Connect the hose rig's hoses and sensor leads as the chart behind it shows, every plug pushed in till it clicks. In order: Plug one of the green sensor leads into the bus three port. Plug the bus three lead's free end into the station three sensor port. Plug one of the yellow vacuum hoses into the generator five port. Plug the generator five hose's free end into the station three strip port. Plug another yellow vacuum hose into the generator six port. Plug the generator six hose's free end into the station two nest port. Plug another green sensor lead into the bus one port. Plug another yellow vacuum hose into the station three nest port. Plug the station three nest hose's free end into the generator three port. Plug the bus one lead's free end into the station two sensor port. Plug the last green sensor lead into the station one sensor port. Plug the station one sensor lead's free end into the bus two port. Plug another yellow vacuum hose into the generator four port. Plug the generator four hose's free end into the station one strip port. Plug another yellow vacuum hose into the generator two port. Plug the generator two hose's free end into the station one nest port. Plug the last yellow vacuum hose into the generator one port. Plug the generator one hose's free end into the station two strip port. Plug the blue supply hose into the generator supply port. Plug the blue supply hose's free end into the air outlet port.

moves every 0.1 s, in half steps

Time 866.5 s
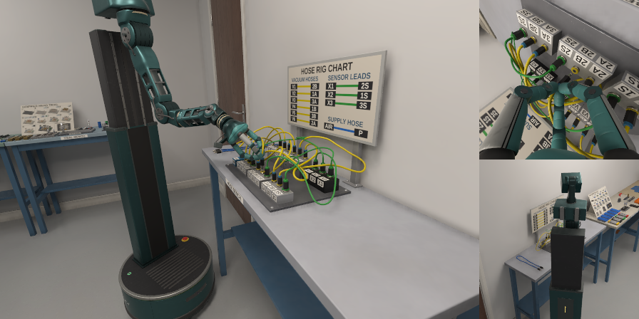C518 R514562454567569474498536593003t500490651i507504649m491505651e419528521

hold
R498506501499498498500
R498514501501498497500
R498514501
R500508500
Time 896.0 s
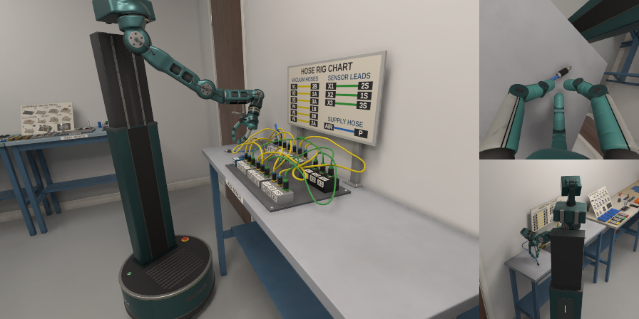C518 R494573561444583507470471591018t500483653i515509653m485509653e458507556

hold
hold
R488514503499494498500
R477530505499488498500
R470540505500484500500
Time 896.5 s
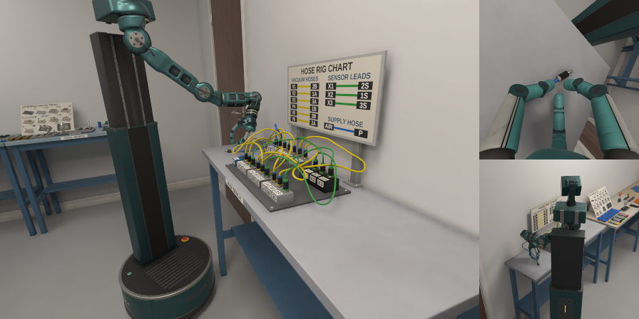C518 R491577561444583504464472589018t500483653i515509653m485509653e455510556

R472540504500484500500
R477538505500490500500
R486536504
R493530500500498500500
R498522501
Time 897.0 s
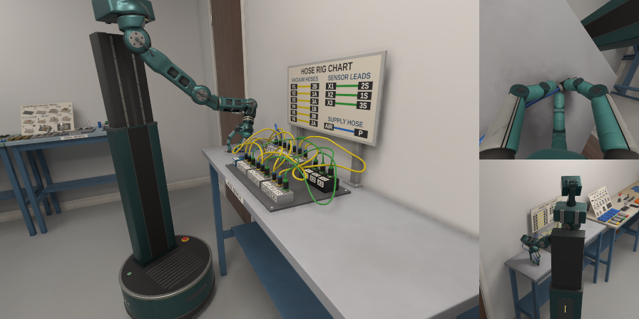C518 R487585562444583500458472586015t500486651i516509652m487508652e452513557

R497520499t500502501m503498501
R497520499
Rt500502502i500500501m503499501
Rt500499500i496498498m502499499
Rt500503498i491495496m506496496
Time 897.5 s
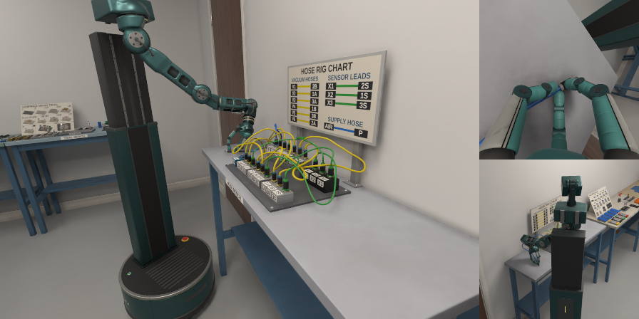C518 R487585561444583500458472586012t500489651i517510652m490506652e453512558

hold
R496514500
R496504500m506496497
R496494500
R498484501
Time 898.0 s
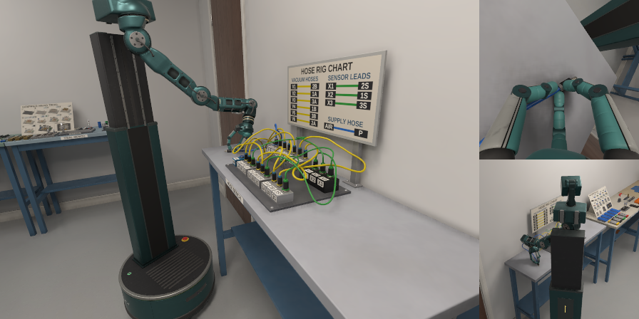C518 R487584562444583500458472586009t500488651i513507651m489506652e451514557

R497476499t500504499m507496497
R499466498
R500460500
R500456500
R500464500500500500500
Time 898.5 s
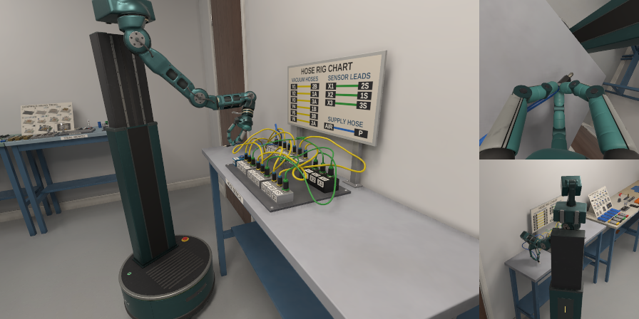C518 R487574562445583500458472586005t500489651i509505649m490506652e449516557

R500482500
hold
hold
hold
hold
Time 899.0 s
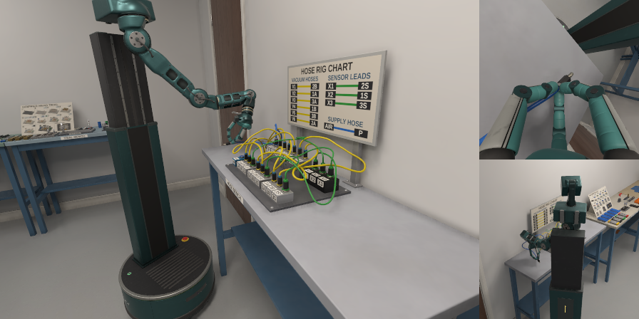C518 R486573562445583500458472586005t500489651i508505649m490506652e448516556

R499496498503496493500
R499492498503490486500
R498490497503486479500
R499484494504484476500
R496478490503484475500
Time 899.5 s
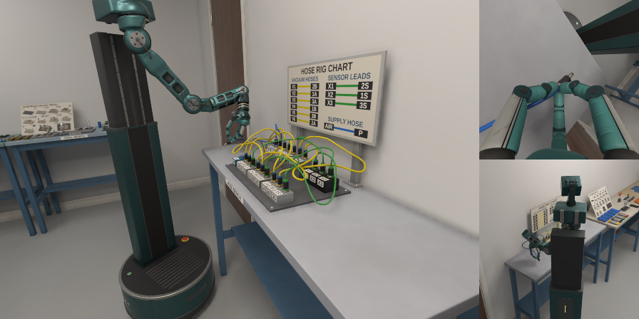C518 R487570560459591497445478581005t500489651i508505649m490506652e440523555

R498472489501482471500
R500466486500482469500
R499460484497484469500
R500452481493492469500
R500446477490502469500
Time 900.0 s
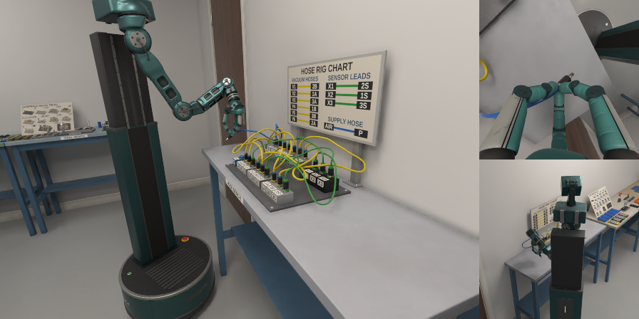C518 R488559556488599491432498573005t500489651i508505649m490506652e428530552

R501442476490508469500
R501442476492512468500
R501442476493514469500
R500446474494518471500
R503448470496520472500
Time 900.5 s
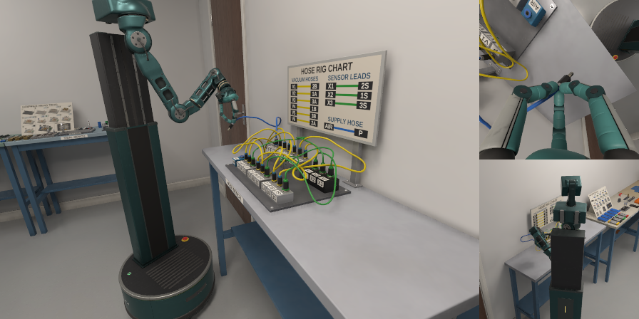C518 R489544549515598484445522581005t500489652i508505649m490506652e423532552

R502450466497522473500
R502456458500524474500
R505464452504526476500
R507472446508526479500
R507478444510526478500
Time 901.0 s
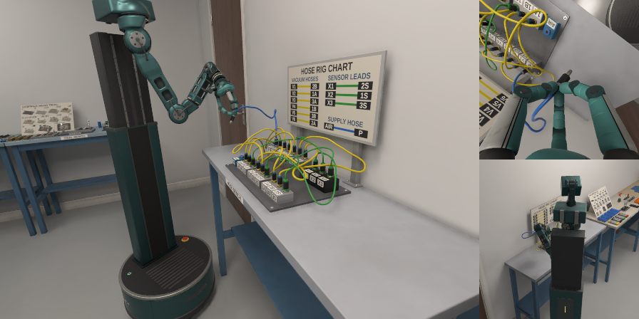C518 R490534537533593482471528592005t500489652i508505649m490506652e423533549

R505488443506522475500
R503494444499516472500
R502496447494510468500
R502498447493508466500
R502498447494508468500
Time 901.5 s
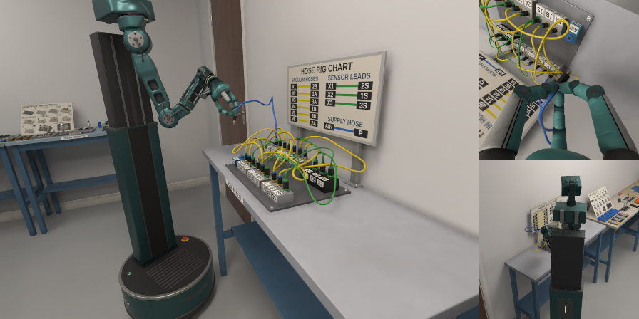C518 R492532522554581476491534594005t500489652i508505649m490506652e414536543

R503498448495506473500
R504500450493504478500
R504500453495504484500
R505498455
R504498457500502496500
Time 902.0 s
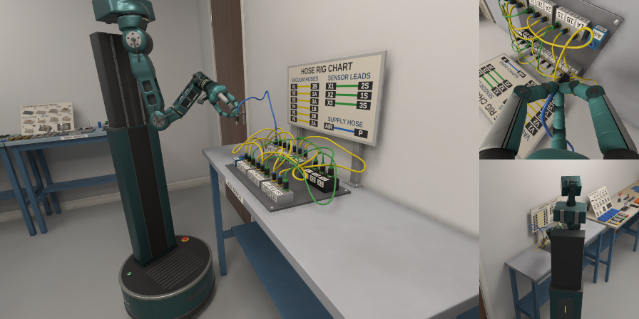C518 R493531510564571472499538593005t500489652i508505649m490506652e405538539

R503498475
R499500491
hold
hold
hold
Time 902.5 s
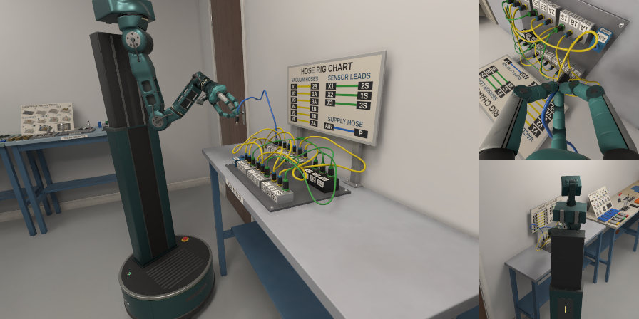C518 R493531506565570471500538593005t500489652i508505649m490506652e404538538

hold
hold
hold
R496506512503494498500
R491510524508488495500
R491512527510486494500
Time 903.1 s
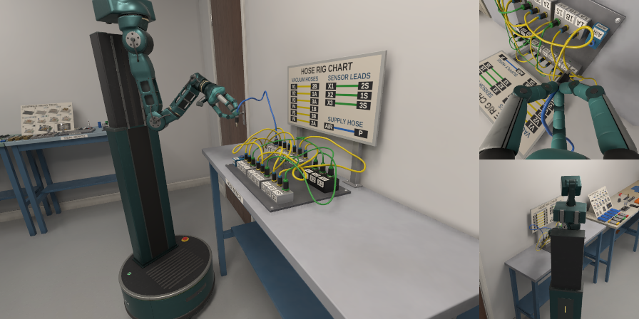C518 R493533510568570477496534594005t500489652i508505649m490506652e401539538

R490510522512486493500
R491512520512486493500
R491514520510486494500
R493522516510488494500
R496534512510488494500
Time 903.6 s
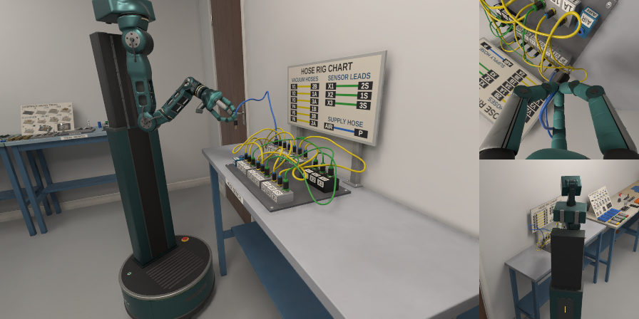C518 R491537515574567493486526596005t500489652i508505649m490506652e391539538

R499562506
R500588500
R504592491
R509580480
R517558466
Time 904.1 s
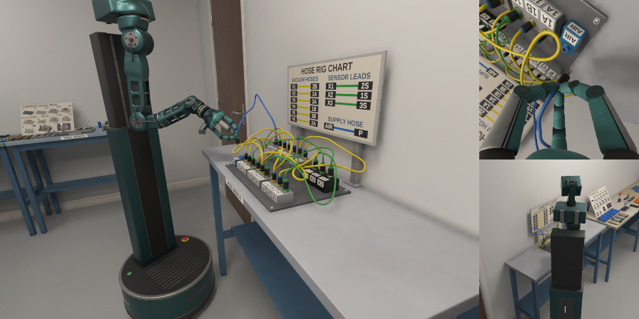C518 R492558513575567496484524596005t500489652i508505649m490506652e382538539

R520536457t500504498i499499500m507496496
R518520461t500505498
R510510470t500504498
R504504483m507496497
hold
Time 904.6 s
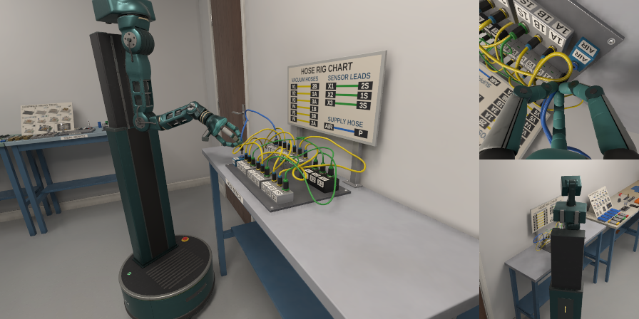C518 R495562505575566495484524596005t500489652i508504649m490506652e386539540

R500500500
hold
hold
hold
hold
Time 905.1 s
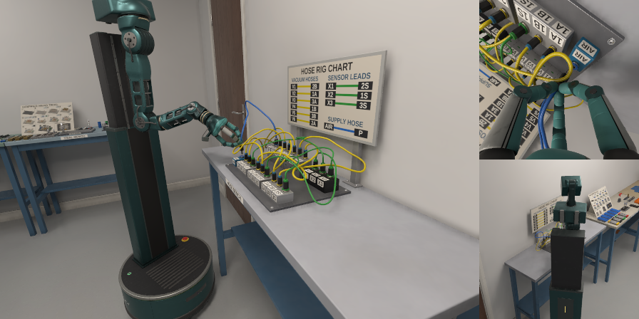C518 R495562505575566495484524596005t500489652i508504649m490506652e386539540

hold
hold
hold
hold
hold
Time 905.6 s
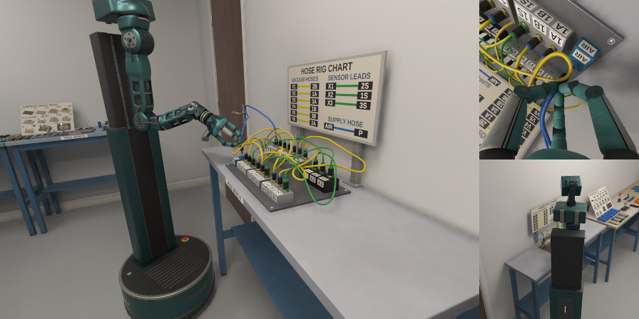C518 R495562505575566495484524596005t500489652i508504649m490506652e386539540

hold
hold
R500502500504500502500
R500502500505500504500
R500502500
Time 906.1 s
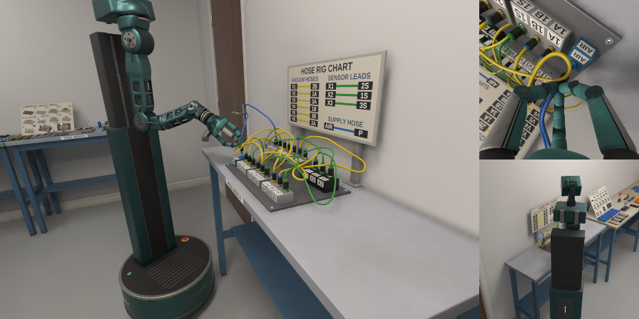C518 R495563505573568497484522596005t500489652i508504649m490506652e387539540

hold
hold
hold
hold
R500502500499500503500
R500506500
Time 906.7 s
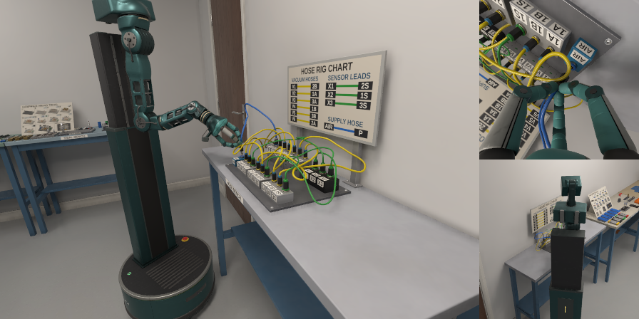C518 R495563505573568497484522596005t500489652i508504649m490506652e387539540

R500508500
R500508500
R500508500
R500508500
R500510500
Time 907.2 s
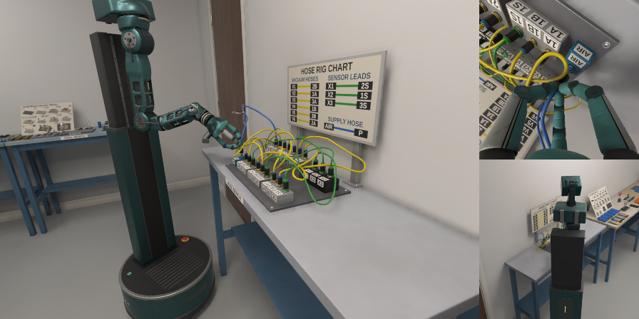C518 R495565505573569497484522596005t500488652i508504649m490506652e387539540

R498512501
R498514501
R500516500
R500518500
R499520498
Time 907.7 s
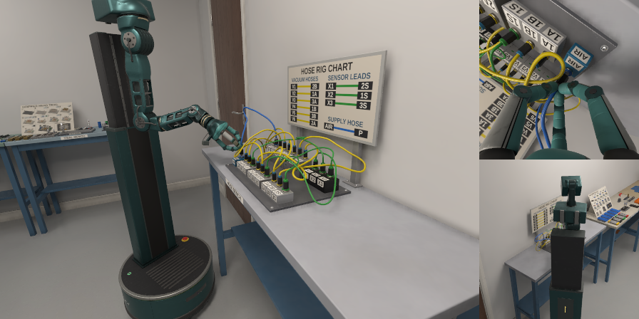C518 R495567505573568496484522596004t500488652i507504649m490506652e387539540

hold
hold
hold
hold
R500504500
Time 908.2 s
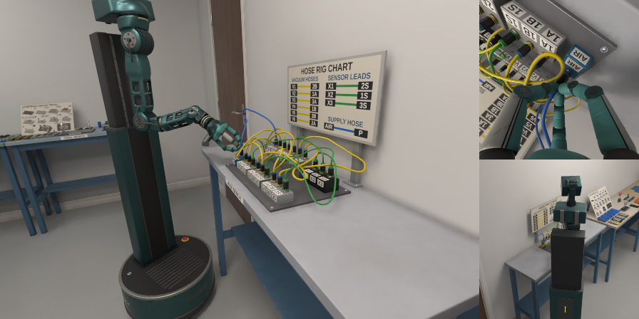C518 R495568505573568496484522596004t500488652i507504648m490506652e386539540

R500496500501500506500
R502494499502500518500t500503499i502501501m504497497
R504496500499498529500t500499500i504502503m500500499
R506494499499496536500t500497500i506503503m497502500
R507494500502496537500t500497501
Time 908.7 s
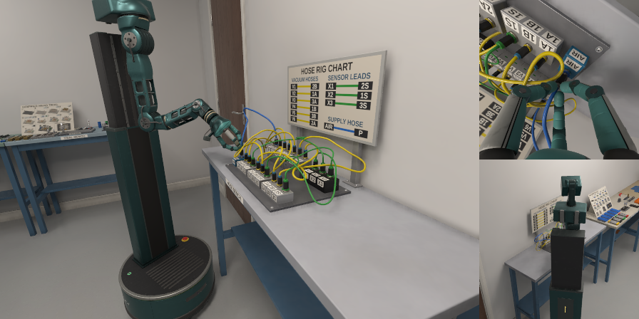C518 R495567505560580497479519596009t500487652i510506651m489506652e394539538

R509494499502496537500t500497501m497502501
R511494498499496536500t500499501i501501501m498501501
R511492498499496536500m499500500
R511494498502496537500
R512494500502496537500
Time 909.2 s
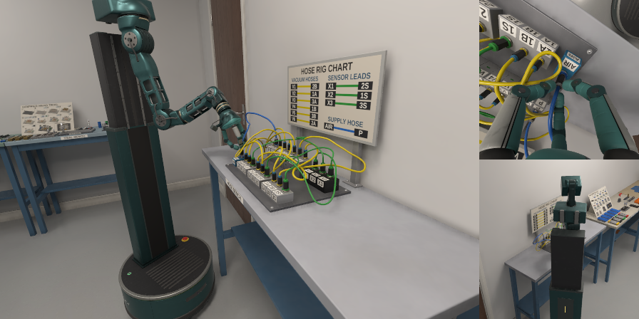C518 R497566505530595499471510595014t500485653i513508653m487508652e414536534

R512494500501496535500t500503500i497499500m502499500
R509494499499498536500t500505498i495497498m504498498
R506496499500498533500t500513493i484491490m515491491
R503498501501498521500t500502499i498499499m502499499
R500500500t500508496i491495495m510494494
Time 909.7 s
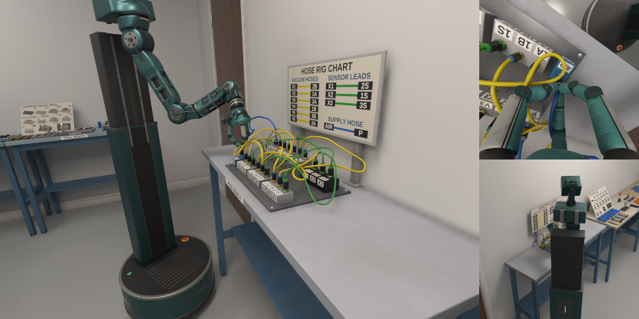C518 R498565505502600500467500594004t500489651i508504650m489506651e430530532

Rt500515492i484490489m518489488
R497502499t500518489i480488485m522487484
R500506500t500517490i481489486m521488485
R500508500t500516491i483490488m520489487
R500514500m519489487
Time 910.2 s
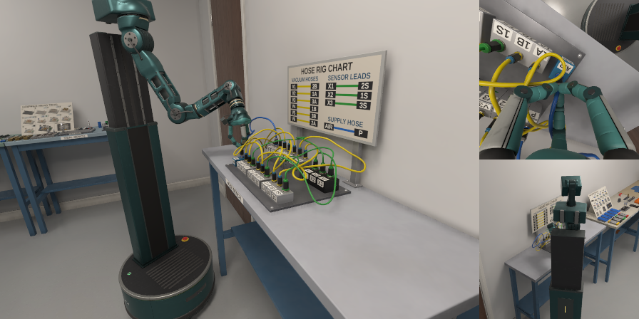C518 R498566505502600500467500594003t500490651i506504650m490506651e430530532

R498522501t500515492
R498526501i484491489m519489488
R497532502
R498534501i484491489
R500530500
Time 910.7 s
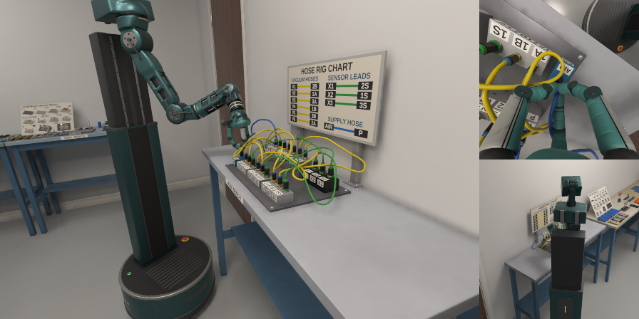C518 R498568505503600500467501594002t500490651i506504649m490506651e429531532

R498528501i483490489m520489487
Rt500516491i482490488m521488486
Rt500517490m521488485
Ri482490487
Ri481489487m522487485
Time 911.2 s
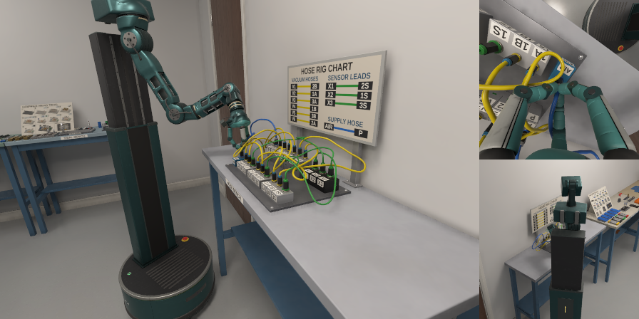C518 R498568505503600500467501594002t500490651i506503649m490506650e429531532

Rt500519489i480488485m524486483
Rt500520488i478487483m525485481
Rt500521488m526485481
R499524503
R501512502
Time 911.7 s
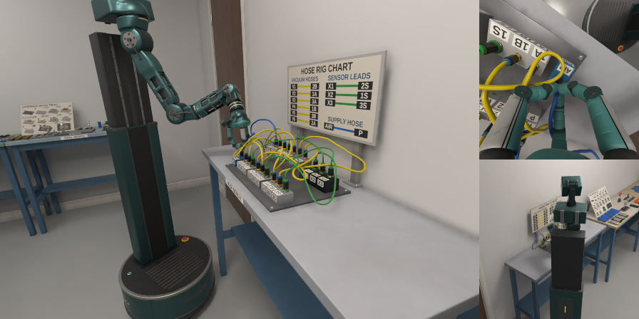C518 R497568505503600500467501594002t500490651i506503648m490506650e429531532

R503498501
R503494501t500514492i484491489m519489487
R501494502t500502498i498499499m506496497
R495486503t500494501i508504503m496502501
R486476504t500493502i509505504m495503502
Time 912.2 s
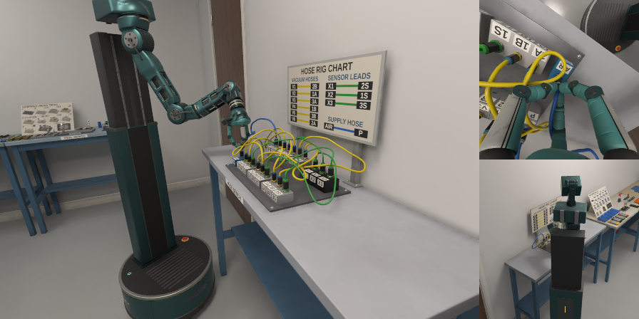C518 R497565505502600500467500594009t500487651i509505650m488507652e429531532

R479462504498500497500t500493501i509505503m495503501
R474452504497500492500t500497501i504502501m496502501
R471442506498500485500m499501500
R468434506497500480500
R467430504497500480500m501499500
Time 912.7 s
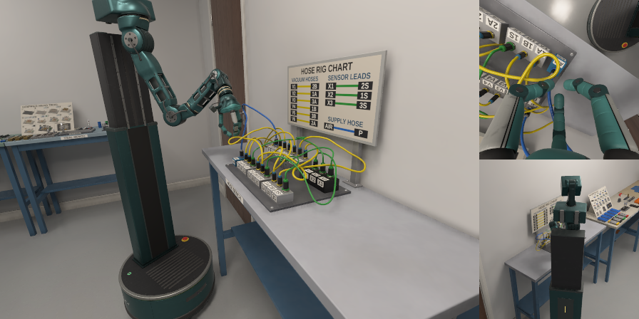C518 R490550506514599498467507594019t500482653i515509652m484509653e424533533

R470434505497500483500
R480458503
hold
hold
hold
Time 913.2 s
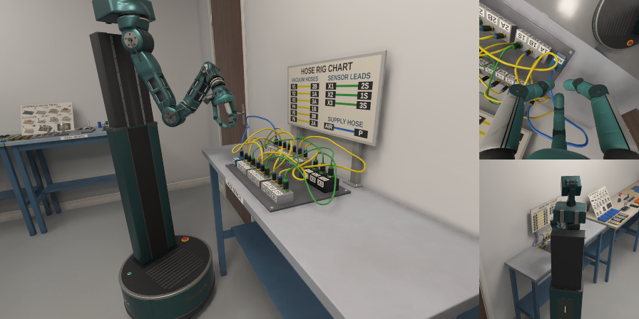C518 R487543507520598497468510594018t500482653i515509652m485509653e423534533

R500500500500500500500
R500500500
hold
hold
hold
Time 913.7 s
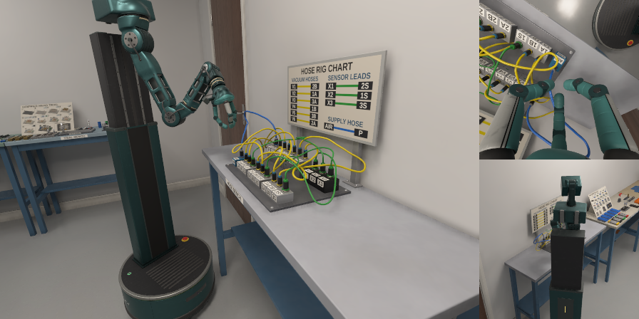C518 R487543507520598497468510594018t500482653i515509652m485509653e423534533

hold
hold
hold
hold
hold
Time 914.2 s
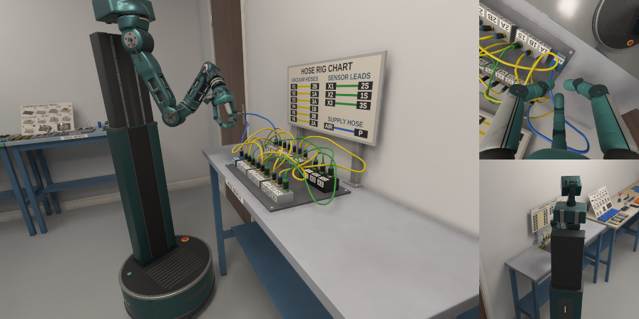C518 R487543507520598497468510594018t500482653i515509652m485509653e423534533

hold
hold
R500476500t500498500i502501500m498501500
R498450497499500498500t500493500i506504500m493504500
R497440488497500492500t500488500i511506500m489507500
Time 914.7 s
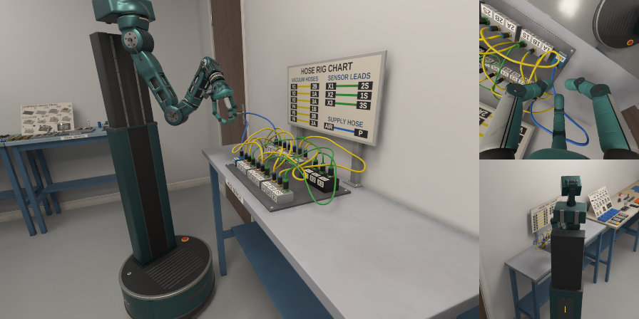C518 R487536506521598496468511594027t500478653i519511652m481511653e426532533

R494444475494500487500t500484500i514508500m486508500
R488452451494500487500t500486500i513507500m487507500
R482460429497502488500
R480472418500504488500
R481482417500504488500
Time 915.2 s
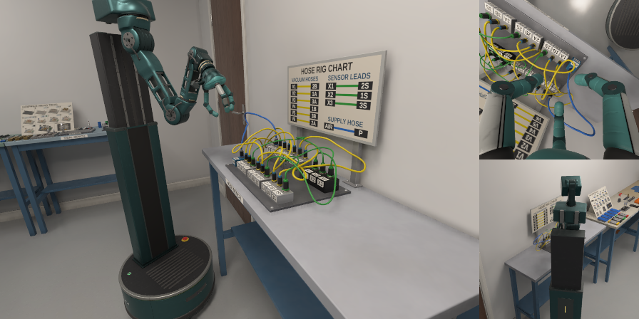C518 R483525490533594493471517594060t500462653i533519652m467519653e428530525

R483488423500504488500
R484490432498504489500
R486490443496502490500
R489492455
R494496475498500497500
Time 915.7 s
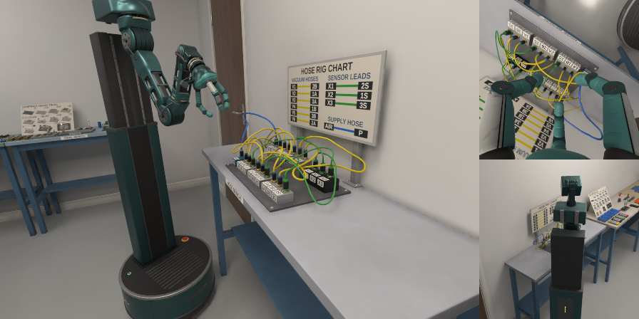C518 R480523475539591491474520594060t500461653i533519652m467519653e424530517

R499500491
hold
hold
hold
hold
Rt500495500i505503500m496503500
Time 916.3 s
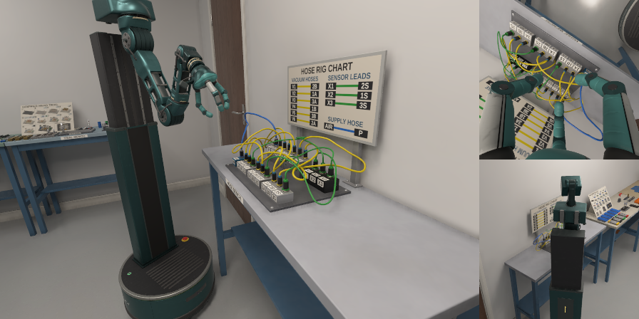C518 R480523474540591491474521594060t500461653i533519652m467519653e424530516

Rt500489500i509505500m491505500
Rt500485500i513508500m487508500
Rt500483500i515509500m485509500
Rt500483500i516509500m484509500
Rt500483500i516509500m484509500
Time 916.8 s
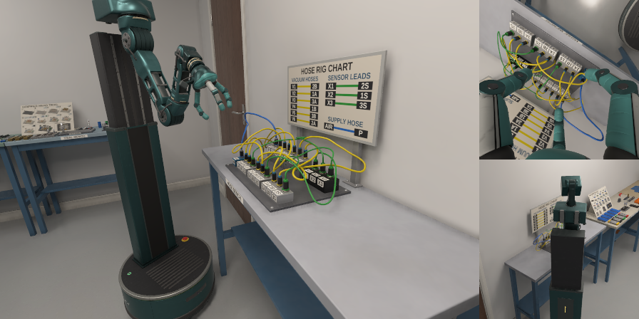C518 R480523474540591491474521594102t500440653i551529653m449529653e424530516

Rt500484499i515508499m485508499
hold
Ri505503500
Rt500499500m498501500
hold
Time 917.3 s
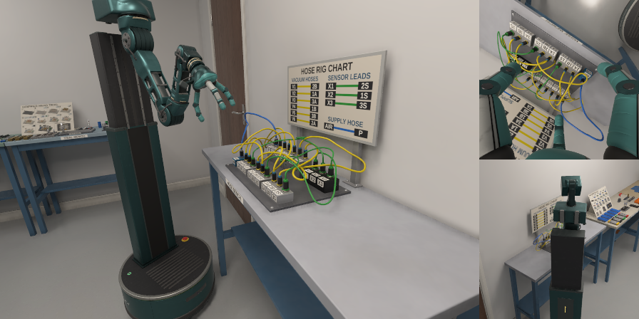C518 R480523474540591491474521594135t500424652i566538652m435538652e424530516

hold
hold
hold
hold
hold
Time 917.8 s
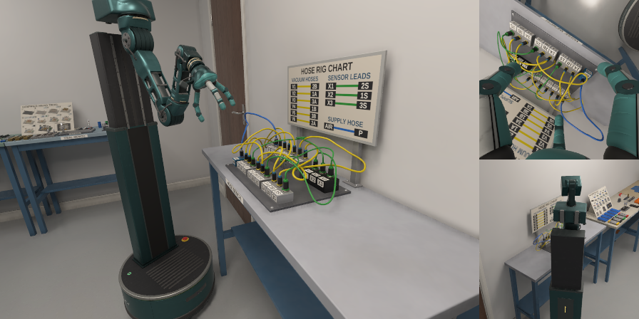C518 R480523474540591491474521594135t500424652i566538653m434538652e424530516

hold
hold
hold
hold
hold
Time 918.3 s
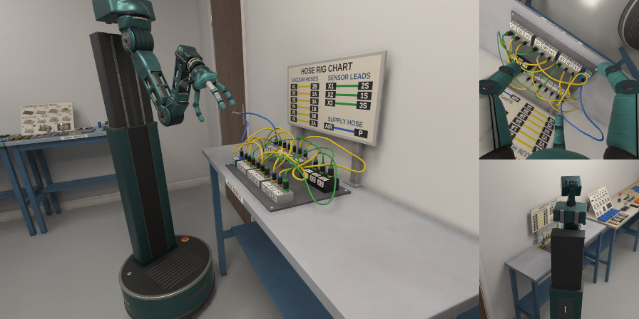C518 R480523474540591491474521594135t500424652i566538653m434538652e424530516

done
